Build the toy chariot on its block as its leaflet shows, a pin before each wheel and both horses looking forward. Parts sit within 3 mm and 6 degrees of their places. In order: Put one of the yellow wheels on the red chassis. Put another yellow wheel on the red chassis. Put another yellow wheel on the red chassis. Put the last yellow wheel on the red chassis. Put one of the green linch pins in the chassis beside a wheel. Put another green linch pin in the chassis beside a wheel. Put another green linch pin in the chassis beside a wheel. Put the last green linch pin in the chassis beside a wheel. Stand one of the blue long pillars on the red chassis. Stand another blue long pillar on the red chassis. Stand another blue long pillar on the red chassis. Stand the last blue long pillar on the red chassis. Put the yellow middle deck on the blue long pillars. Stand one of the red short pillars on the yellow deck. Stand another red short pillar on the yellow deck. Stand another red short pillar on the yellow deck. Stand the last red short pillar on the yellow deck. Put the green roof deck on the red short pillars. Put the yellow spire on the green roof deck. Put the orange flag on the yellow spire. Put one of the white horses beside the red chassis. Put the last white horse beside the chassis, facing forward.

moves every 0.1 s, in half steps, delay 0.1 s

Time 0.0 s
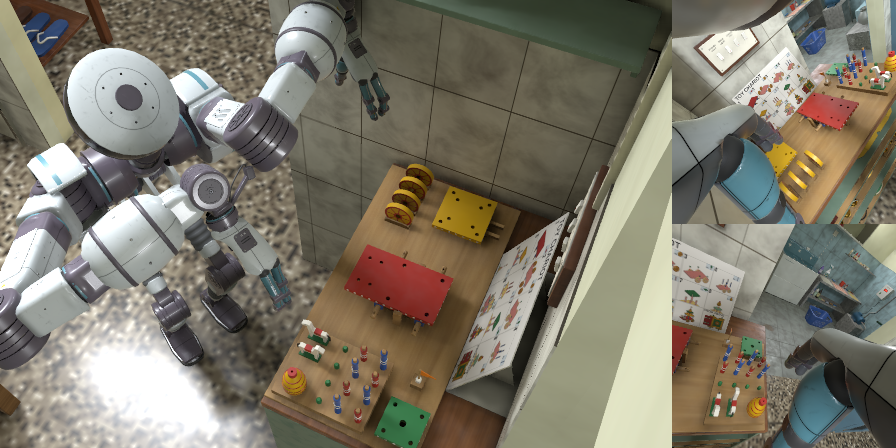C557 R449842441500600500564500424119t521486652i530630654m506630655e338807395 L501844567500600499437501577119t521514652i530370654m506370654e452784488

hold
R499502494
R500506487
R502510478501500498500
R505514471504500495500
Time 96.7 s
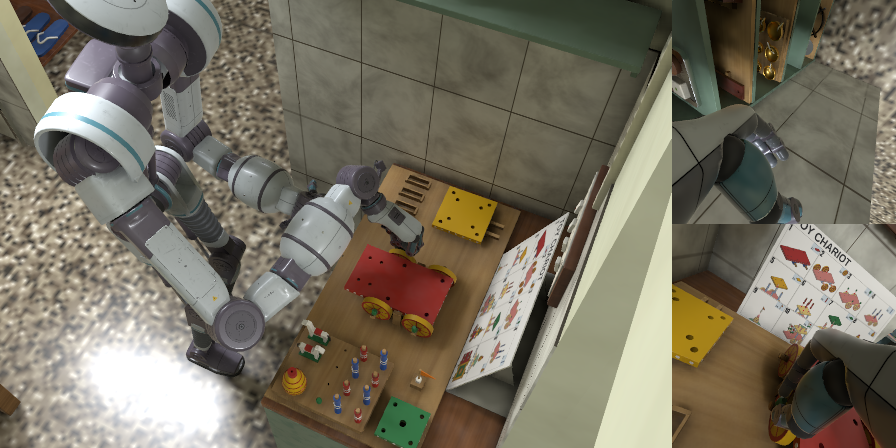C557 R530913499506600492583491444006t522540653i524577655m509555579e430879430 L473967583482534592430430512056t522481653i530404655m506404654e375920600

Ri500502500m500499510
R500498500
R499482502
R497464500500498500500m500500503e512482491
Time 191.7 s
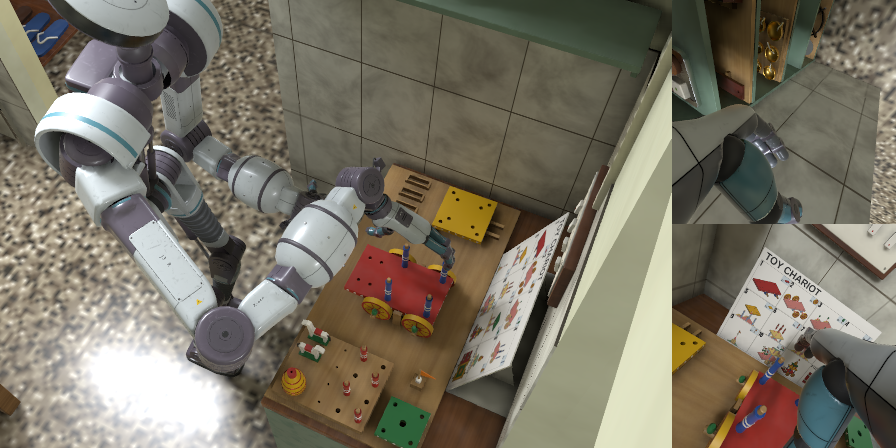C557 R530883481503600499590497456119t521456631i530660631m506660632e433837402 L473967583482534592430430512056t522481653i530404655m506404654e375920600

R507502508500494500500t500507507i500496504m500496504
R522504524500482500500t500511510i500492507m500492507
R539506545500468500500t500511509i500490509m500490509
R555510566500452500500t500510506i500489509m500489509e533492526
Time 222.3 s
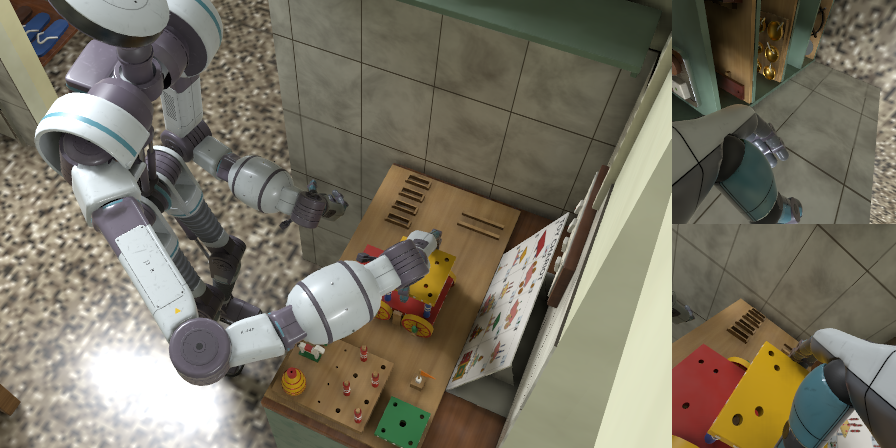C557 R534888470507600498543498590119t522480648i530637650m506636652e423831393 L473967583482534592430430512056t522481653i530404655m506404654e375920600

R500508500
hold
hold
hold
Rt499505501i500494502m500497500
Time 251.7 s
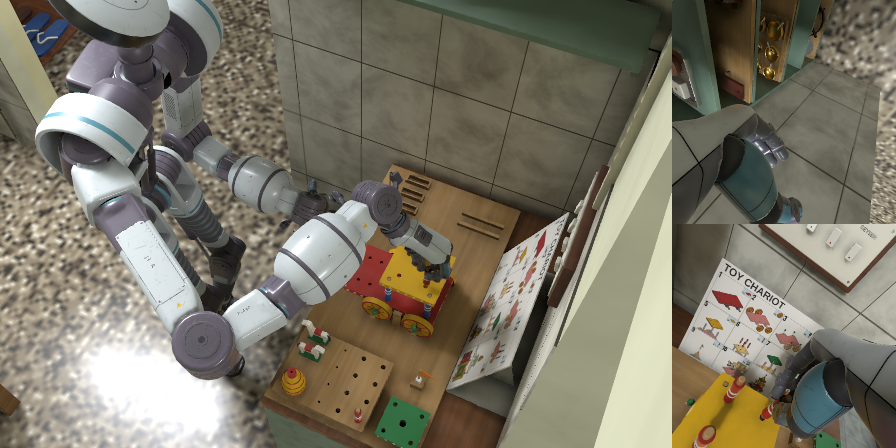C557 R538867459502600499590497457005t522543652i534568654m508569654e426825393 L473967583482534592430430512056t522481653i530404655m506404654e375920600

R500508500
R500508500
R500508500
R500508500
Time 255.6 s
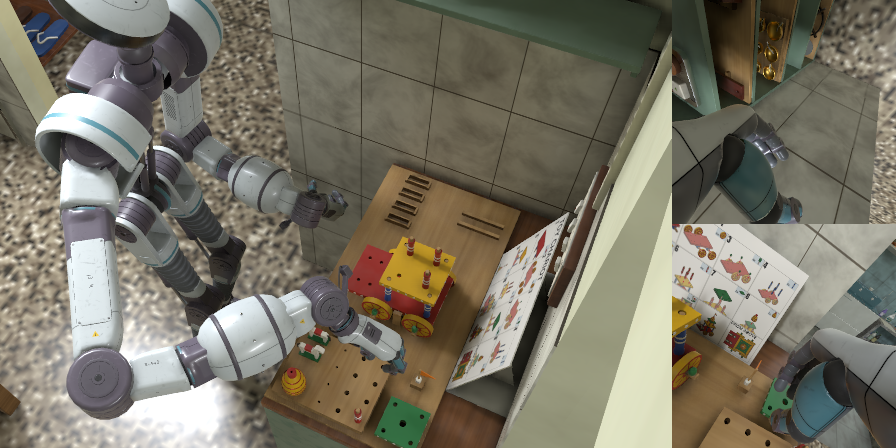C557 R508889408501600499590499457024t522536653i534580655m509580654e377823374 L473967583482534592430430512056t522481653i530404655m506404654e375920600

R446556413e431490492
R453550423
R468538447
R484528472
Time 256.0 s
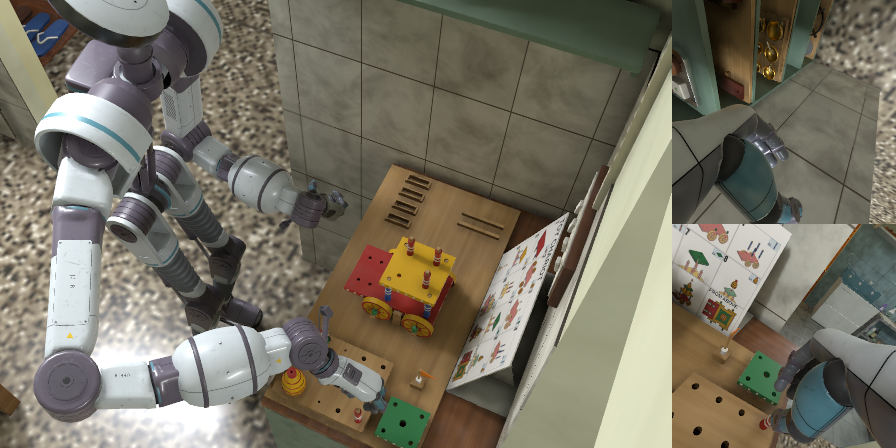C557 R499899392500600500590500457024t522536653i534580655m509580654e365822372 L473967583482534592430430512056t522481653i530404655m506404654e375920600

R496518492
hold
hold
hold
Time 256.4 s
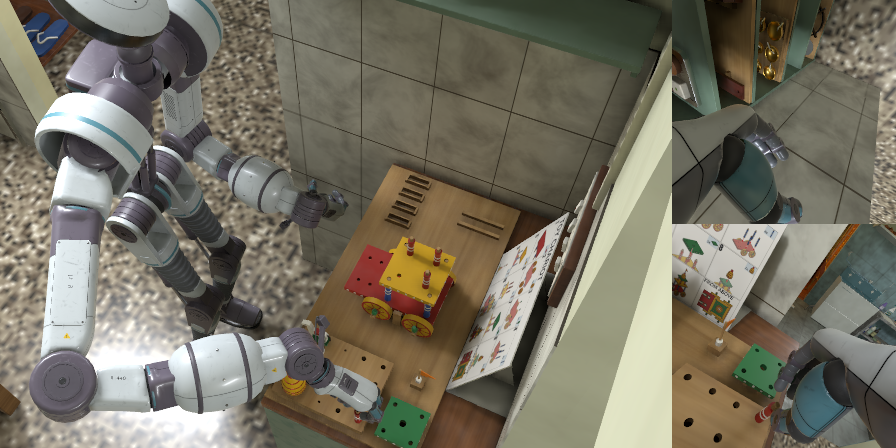C557 R498901391500600500590500457024t522536653i534580655m509580654e364822372 L473967583482534592430430512056t522481653i530404655m506404654e375920600

hold
hold
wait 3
R500520500502500501500
R500538500
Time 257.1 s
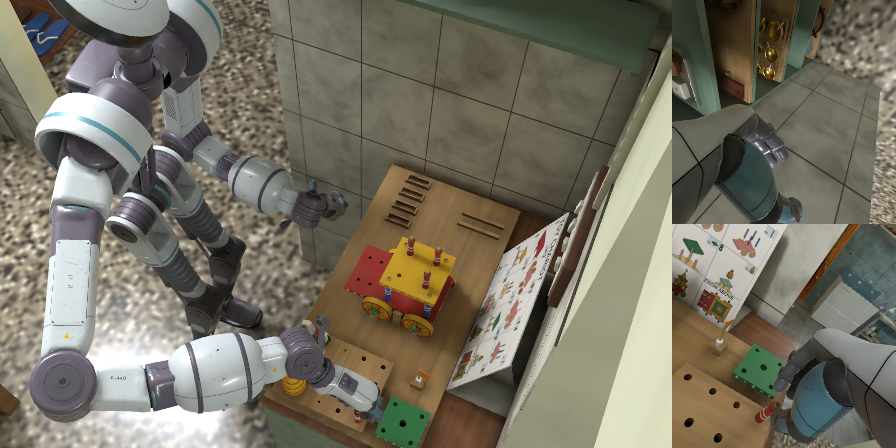C557 R498902391500600500590500457024t522536653i534580655m509580654e365822373 L473967583482534592430430512056t522481653i530404655m506404654e375920600

R500544500
R500530500t500502500i500498500m500498500
R500514500t500505500i500495500m500495500
hold
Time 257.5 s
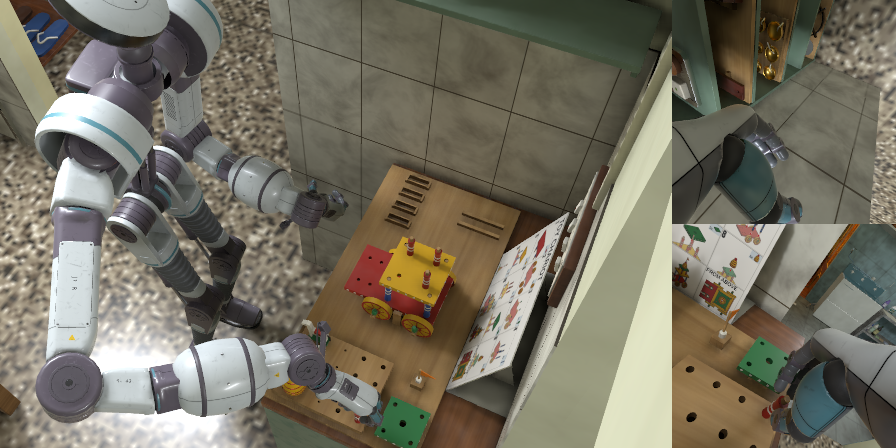C557 R498909392499600500590501457020t522538653i534578655m509578655e366825373 L473967583482534592430430512056t522481653i530404655m506404654e375920600

R500500500t500504500i500495500m500495500
Rt500504500i500495500m500495500
Rt500504500i500495500m500495500
Rt500504500i500495500m500495500
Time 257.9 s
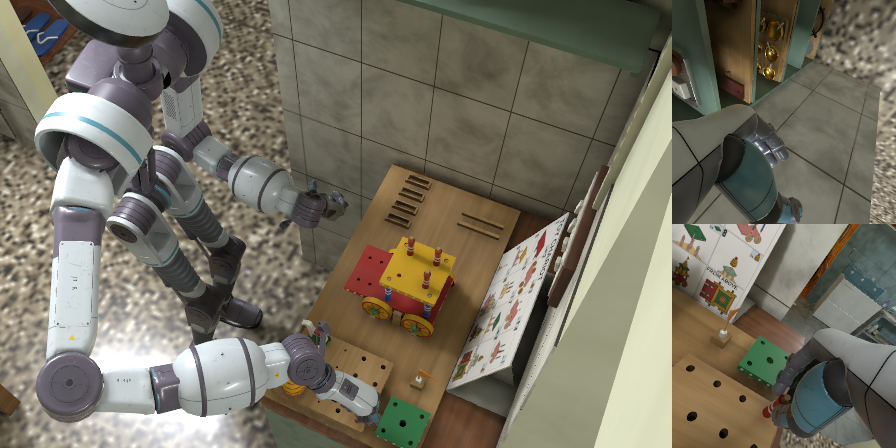C557 R498909392500600500590500457009t522542653i534572655m509572655e366825373 L473967583482534592430430512056t522481653i530404655m506404654e375920600

Rt500502499i500498499m500498499
Rt500509497i499497498m499496498
Rt501515495i499494498m499494497
Rt501517495i498493498m499493497
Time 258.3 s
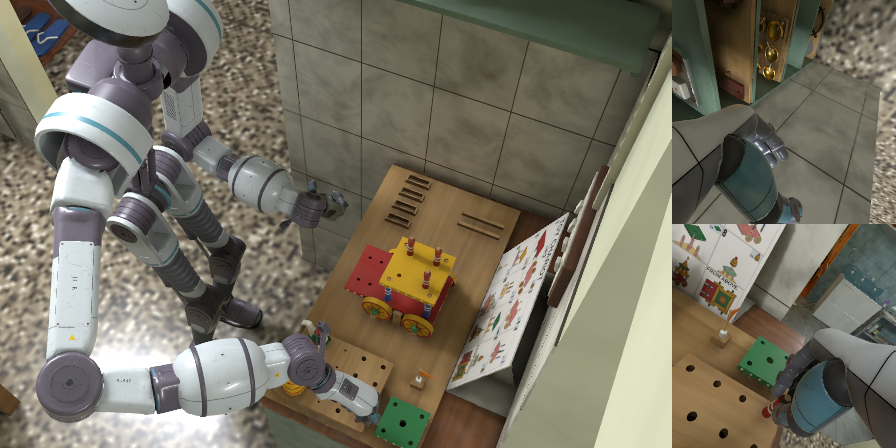C557 R498909392500600500590500457006t522544653i534571654m509571655e366825373 L473967583482534592430430512056t522481653i530404655m506404654e375920600

Ri498492497m499492496
R500496500
R500482500
R500464503
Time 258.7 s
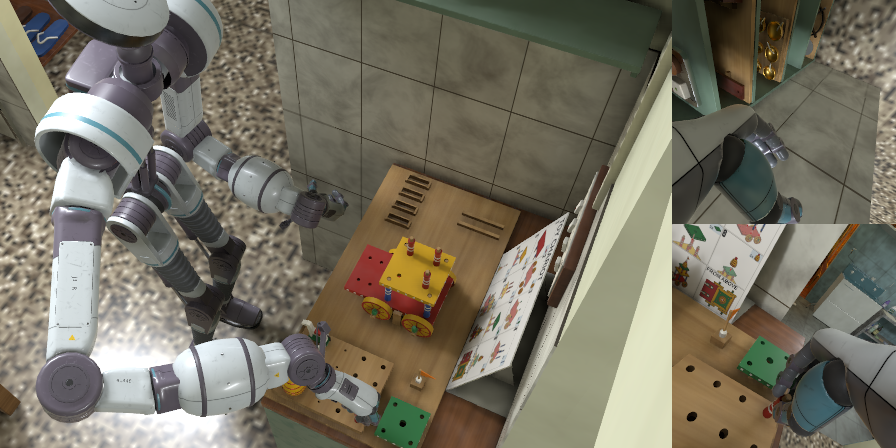C557 R498908392500600500590501457005t521545653i533570654m508571654e366825373 L473967583482534592430430512056t522481653i530404655m506404654e375920600

R507446521
R514434541
R527426576e536490500
R534426600500500500500e553496503
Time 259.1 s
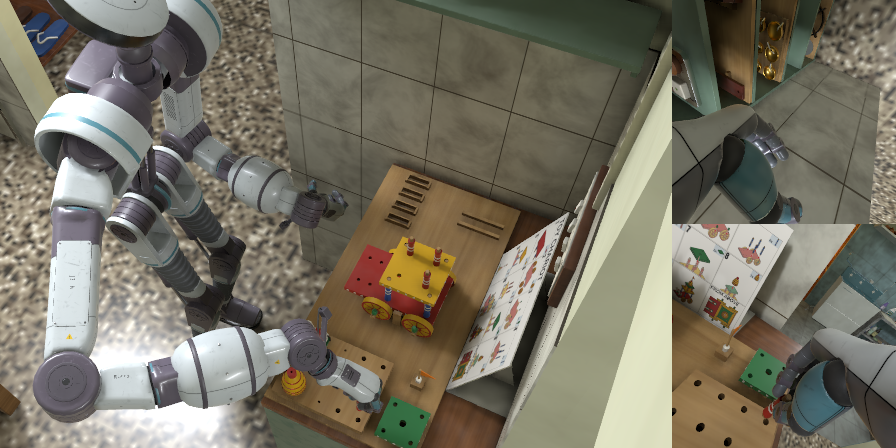C557 R501895399500600500590500457005t521545653i533570654m508571654e368822373 L473967583482534592430430512056t522481653i530404655m506404654e375920600

R542432616498500499500e571504507
R544436620e581510512
R541442623500500500500e591510517
R543438621e597508522
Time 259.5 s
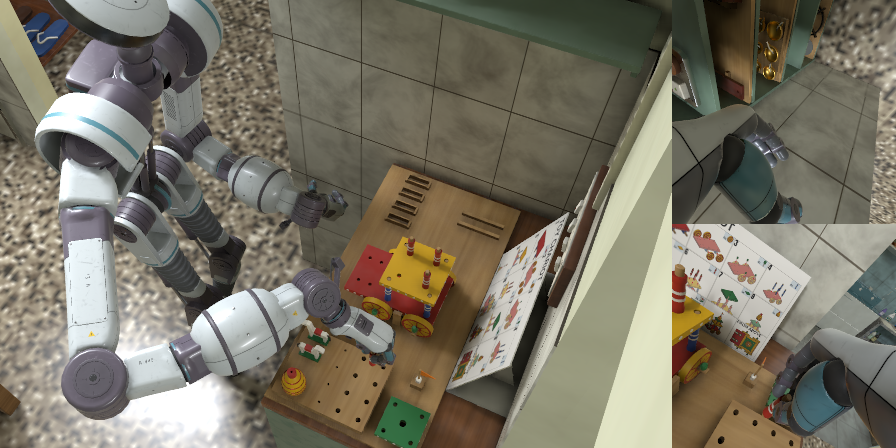C557 R508883420501600500590499457005t521545653i533570654m508571654e379823374 L473967583482534592430430512056t522481653i530404655m506404654e375920600

R541440620500500500500e603506527
R543442621e608504533
R543442621498500499500e612500541
R541446620e613498547
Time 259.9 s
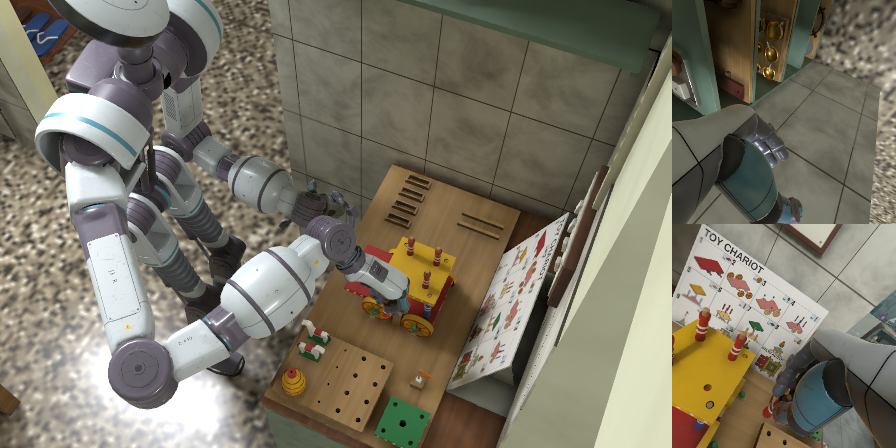C557 R517870448502600500590498456005t521545653i533570654m508571654e405824382 L473967583482534592430430512056t522481653i530404655m506404654e375920600

R535464608e600500547
R529482586500500500500e578504543
R518500552
R507512521
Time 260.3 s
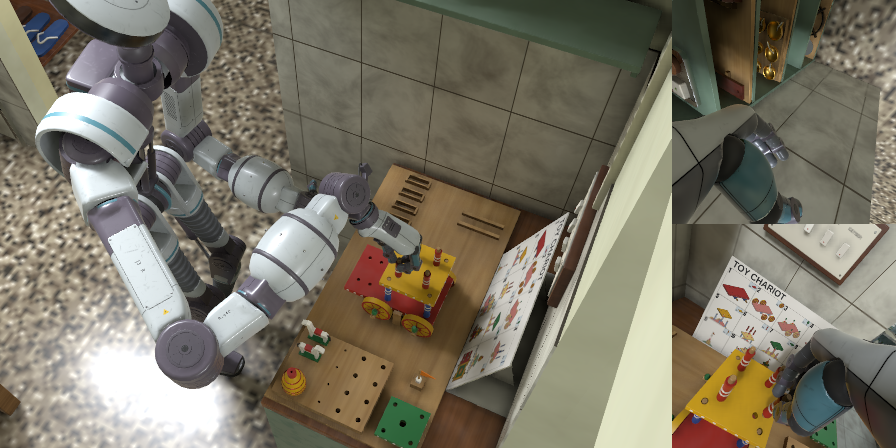C557 R523864465502600499590498456005t521545653i533570654m508571654e420825389 L473967583482534592430430512056t522481653i530404655m506404654e375920600

R500516503
hold
hold
hold
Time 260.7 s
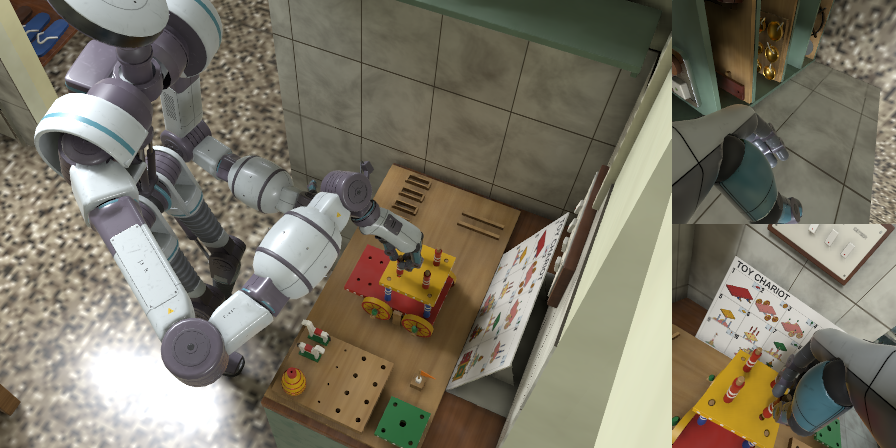C557 R523866466502600499590497456005t521545653i533570654m508571654e422826391 L473967583482534592430430512056t522481653i530404655m506404654e375920600

hold
R499504502
R497508500
R497510500
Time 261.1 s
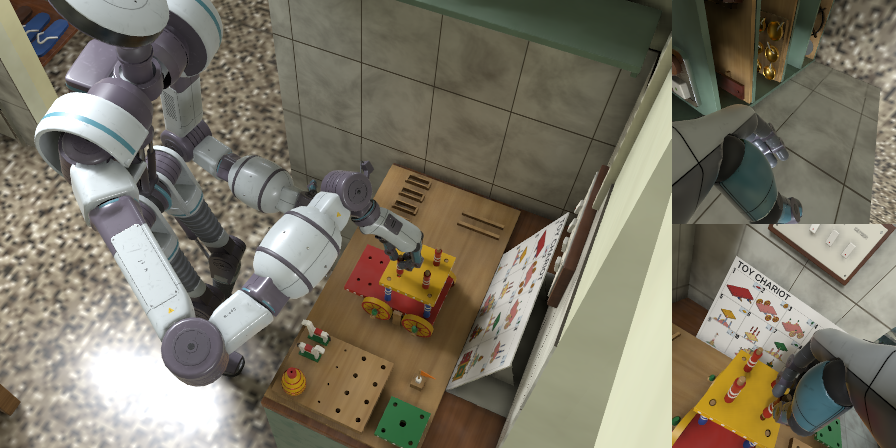C557 R523867467502600499590498456005t521545653i533570654m508571654e422826391 L473967583482534592430430512056t522481653i530404655m506404654e375920600

R500510500
R500508500
R500508500
R501508498
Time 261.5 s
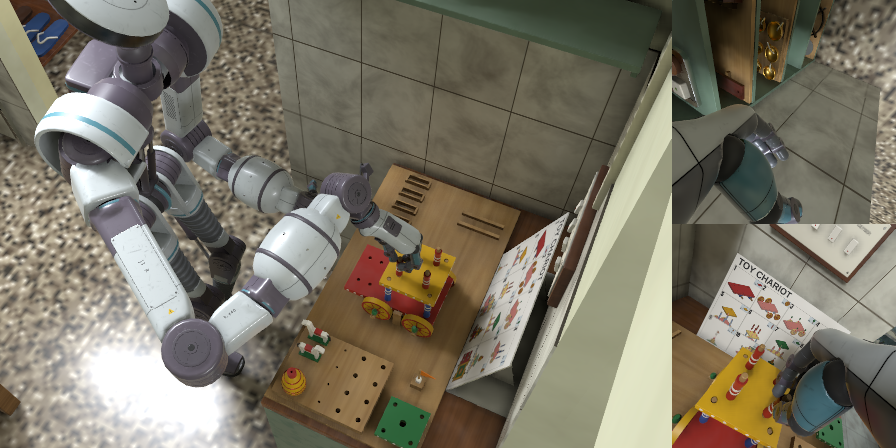C557 R523869467502600499590498456005t521545653i533570654m508571654e421827391 L473967583482534592430430512056t522481653i530404655m506404654e375920600

R501508498
R500508500
R500508500
R500508500
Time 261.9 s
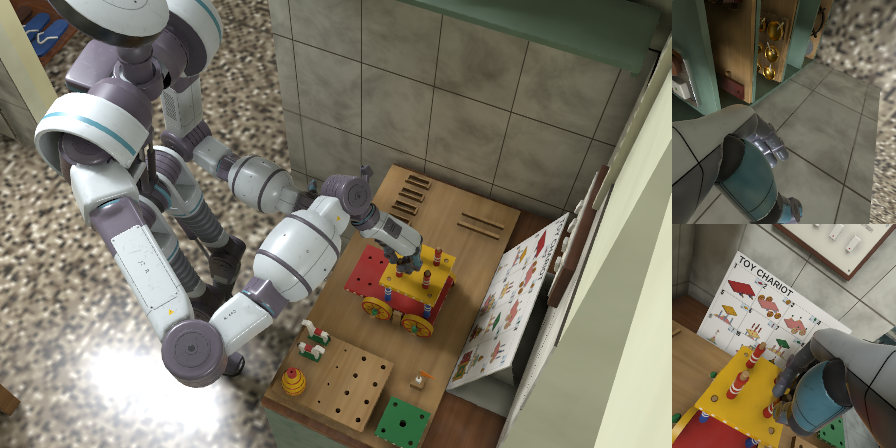C557 R523870466502600499590498456005t521545653i533570654m508571654e421828391 L473967583482534592430430512056t522481653i530404655m506404654e375920600

R500508500
hold
hold
Rt500511497i499494498m500494498
Rt500504499i500498499m500498499
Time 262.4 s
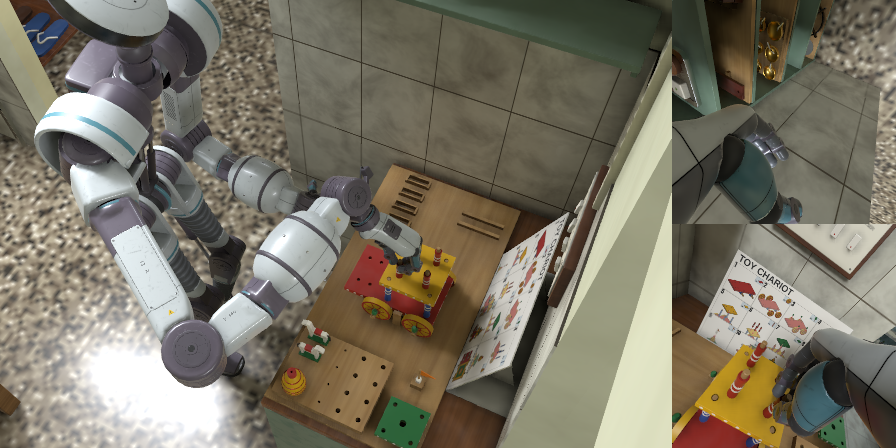C557 R523871466502600499590497456005t521545653i533570654m508571654e421829391 L473967583482534592430430512056t522481653i530404655m506404654e375920600

Rt500499500i500501500m500501500
hold
Rt500499500i500501500m500501500
Ri500501500m500501500
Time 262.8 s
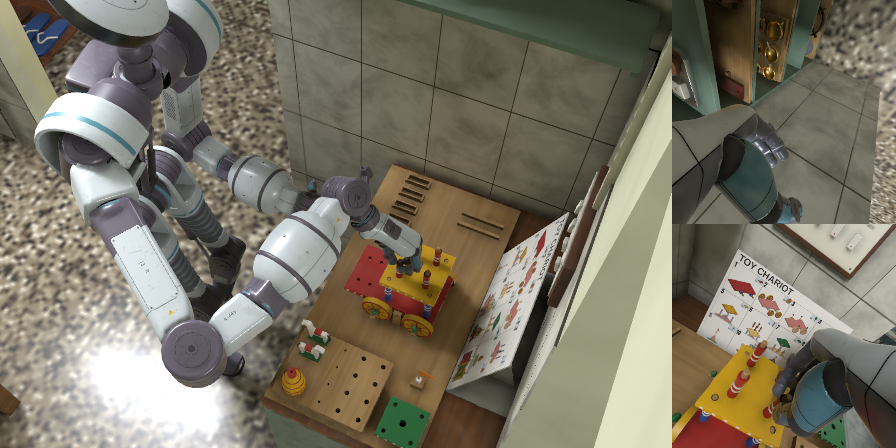C557 R523872466502600499590498456009t521543653i534572654m508572654e421829391 L473967583482534592430430512056t522481653i530404655m506404654e375920600

Rt500498500i500503500m500503500
Rt500495500i500506500m500506500
hold
Ri500503500
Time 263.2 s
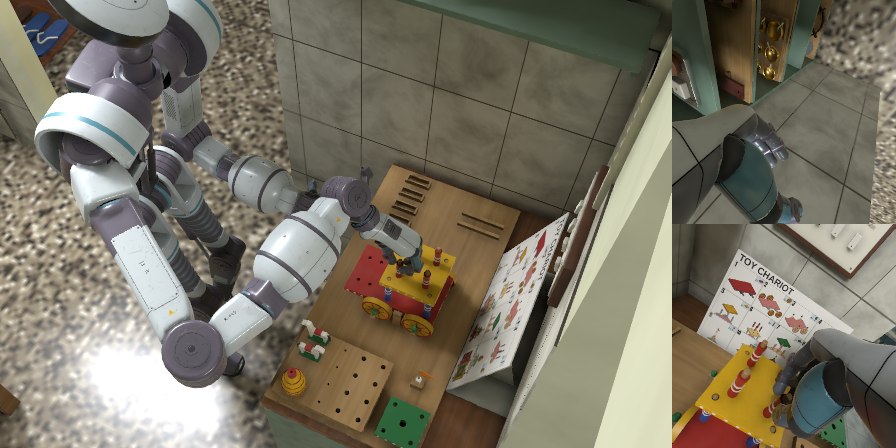C557 R523872466502600499590498456016t521539653i534576654m508577654e421829391 L473967583482534592430430512056t522481653i530404655m506404654e375920600

R500496500m501501500
R500474500
R500452497500498500500e502474494
R500462480498490499500e483474482
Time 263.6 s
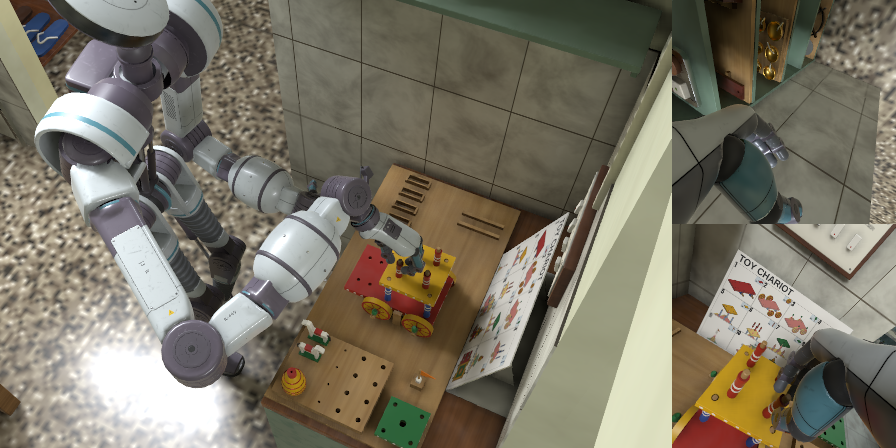C557 R523868466502600499590498456020t521538653i534578654m509578654e421826390 L473967583482534592430430512056t522481653i530404655m506404654e375920600

R499494456500480500500t500498500i500502500m500502500e455484470
R499530423502462501500t500494500i500506500m500505500e419496455
R501544397502448501500t500491500i500509500m500509500e395496449
R501560382500440500500t500490500i500510500m500510500e391498454
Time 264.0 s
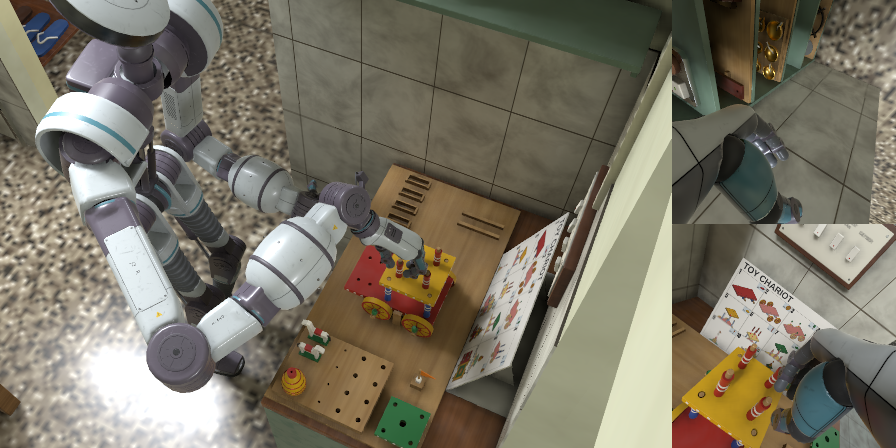C557 R523868456502600499597498475027t521534653i534582654m509582654e408824383 L473967583482534592430430512056t522481653i530404655m506404654e375921600

R501562382501438498500t500489500i500511500m500511500e404496464
R500560389501442498500t500489500i500511500m500511500e425486472
R502556396503446500500t500489500i500511500m500511500e448486482
R503550401503448500500t501489500i500511500m500511500
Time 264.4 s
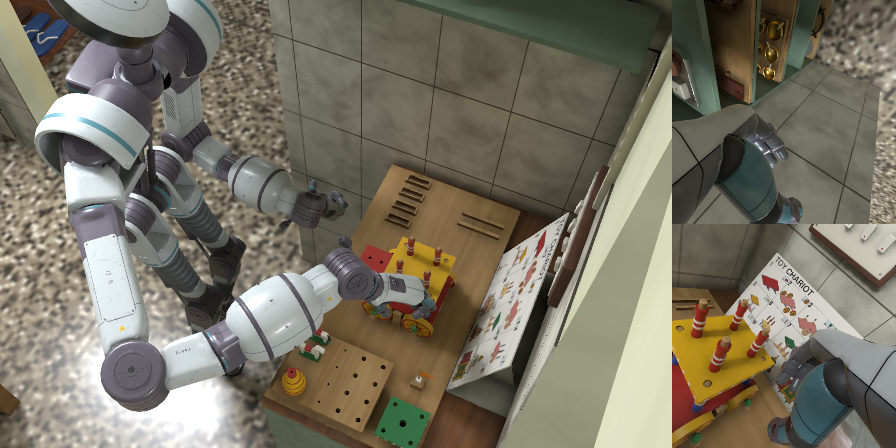C557 R523880436501600499599499512051t521523653i534594654m509594654e395823378 L473967583482534592430430512056t522481653i530404655m506404654e375920600

R503552404502450501500t501488500i500511500m500511500
R501554407500452500500t500488500i500511500m500511500
R503552408500452500500t500488500i500511500m500511500
R503554408500450500500t500489500i500511500m500511500
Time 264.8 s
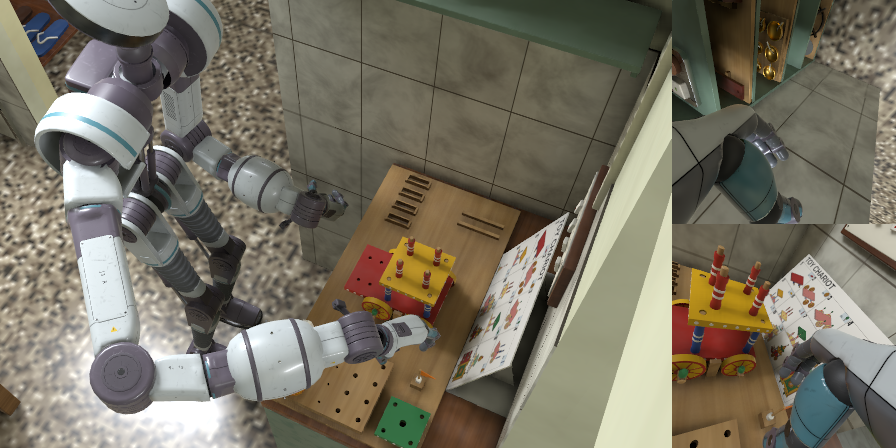C557 R524891415501600500587499550083t521506653i534610655m509610655e392825377 L473967583482534592430430512056t522481653i530404655m506404654e375920600

R504562407500448500500t500489500i500510500m500511500e540564526
R502574403499442502500t500490500i500506501m500510500e559568538
R501588414498442503500i500506500
R503582437499448502500
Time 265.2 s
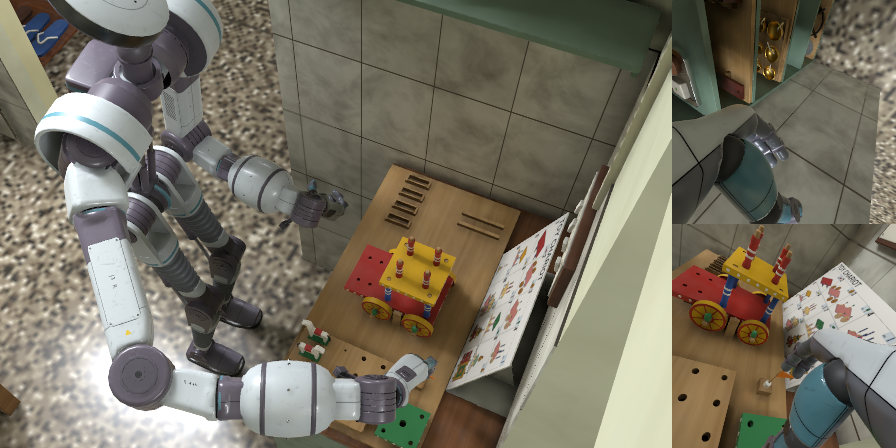C557 R524904396501600502561498579110t521492653i534622655m509623655e403837384 L473967583482534592430430512056t522481653i530404655m506404654e375920600

R503570464498464503500
R501546486496482502500
R499520494
R498508499
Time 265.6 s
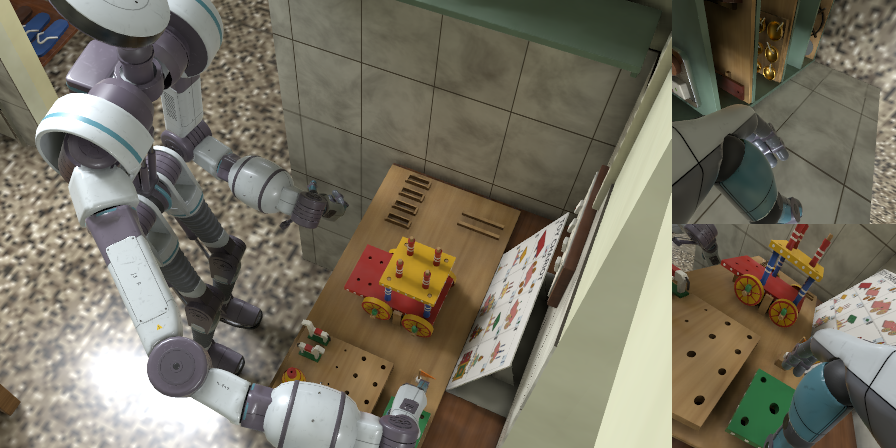C557 R525917389501600502543498590114t521491653i534625655m509625655e412842390 L473967583482534592430430512056t522481653i530404655m506404654e375920600

hold
hold
R500500500
R500510500
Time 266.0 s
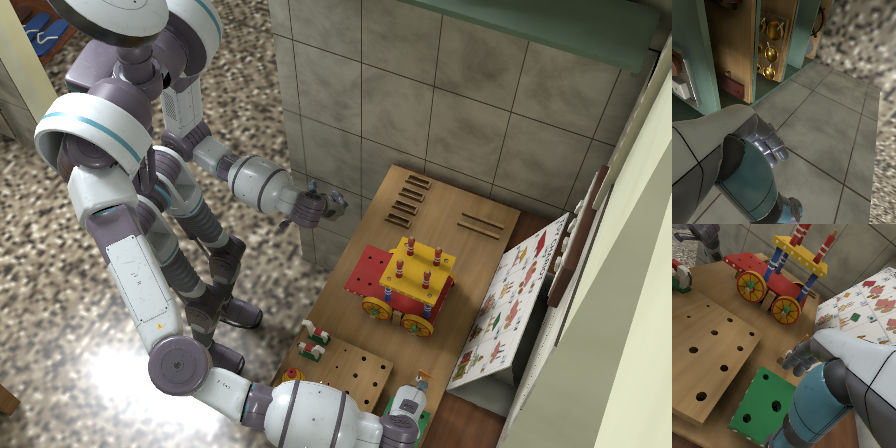C557 R525917389500600501543499590114t521491653i534625655m509625655e412842390 L473967583482534592430430512056t522481653i530404655m506404654e375920600

R499528502
R499540502499500502500
R500536500
R501520498
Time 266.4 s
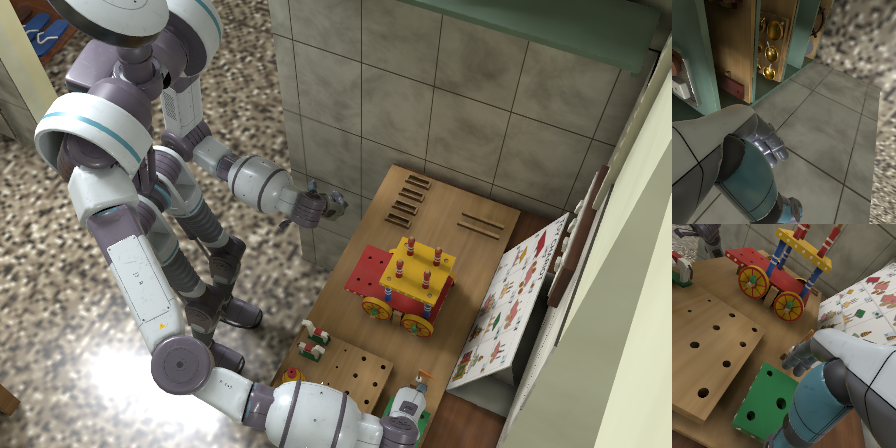C557 R524922389500600500543500590114t521491653i534625655m509625655e413844391 L473967583482534592430430512056t522481653i530404655m506404654e375920600

R500508500
hold
Rt500501500i500498500m500499500
Rt500504500i500495500m500495500
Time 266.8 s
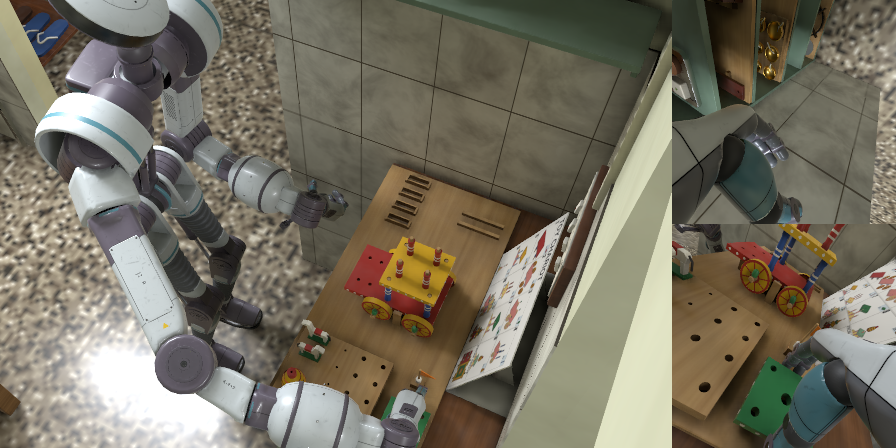C557 R525925389500600500543500590113t521491653i534625655m509625655e414845392 L473967583482534592430430512056t522481653i530404655m506404654e375920600

Rt500504500
Rt500504500i500496500m500495500
Rt500504500i500496500m500495500
Rt500504500i500496500m500495500
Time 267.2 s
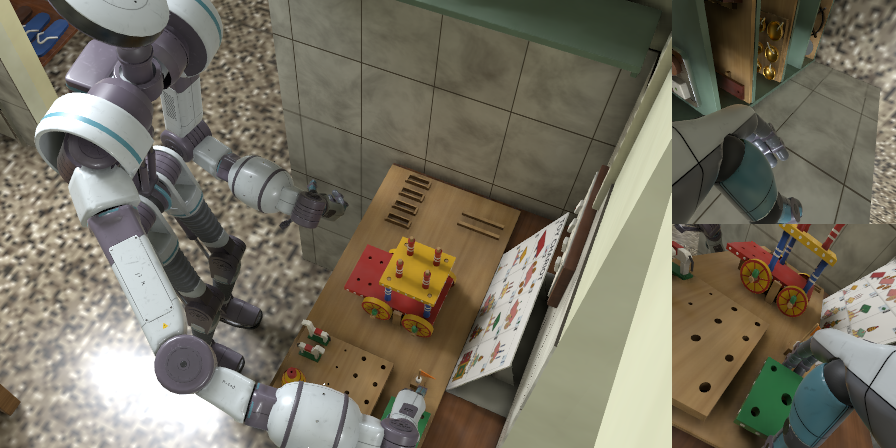C557 R525925389500600500543500590104t521495653i534619655m509620655e413845392 L473967583482534592430430512056t522481653i530404655m506404654e375920600

Rt500504500i500496500m500495500
Rt500499500i500501500m499500500
Rt500506501i500498500m500498500
Rt500513502i500495501m500495500
Rt500518502i499492501m500492500
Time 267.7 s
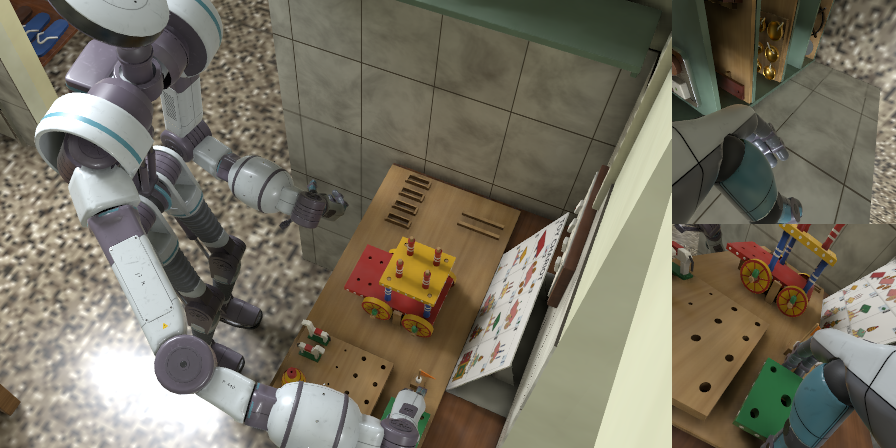C557 R525925389500600500543500590097t521498654i534616655m509616655e413845392 L473967583482534592430430512056t522481653i530404655m506404654e375920600

Rt500516501i499492501
Rm500491500
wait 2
R500494500
R500486500e498488493
R500470500e494480488
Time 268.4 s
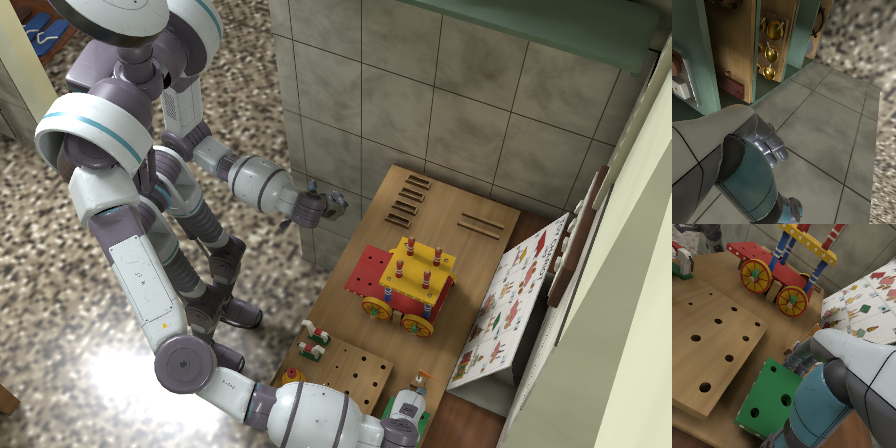C557 R525924389500600500543500590095t521500654i533616655m509616655e413844392 L473967583482534592430430512056t522481653i530404655m506404654e375920600

R500458500
R499442504
R501426508
R503414515
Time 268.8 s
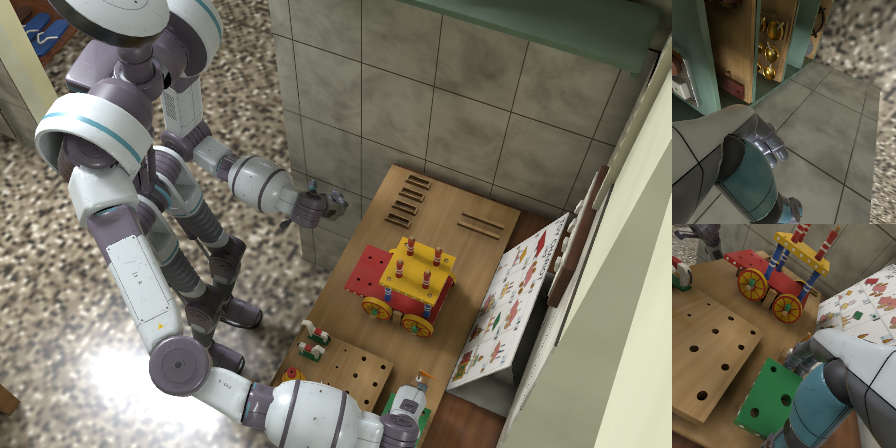C557 R524915389500600500543500590095t521500654i533616655m509616655e411839388 L473967583482534592430430512056t522481653i530404655m506404654e375920600

R504414524e488464483
R504416534e488466483
R505416542e491468485
R507426553e495476491
